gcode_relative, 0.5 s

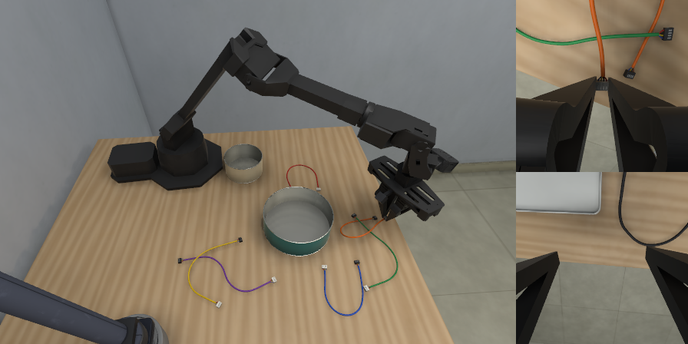R 395 -471 197, -3 -5 -100, -5 100 -5, 66. L 509 180 49, 2 -1 -100, -31 95 -1, 9. Camera 193 -163 564, 8 70 -70, 99 -13 -2

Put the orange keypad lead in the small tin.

T2 G91 G1 X-35.0 Y58.0 Z38.0 A0.8 B0.4 C-38.4 S0.0
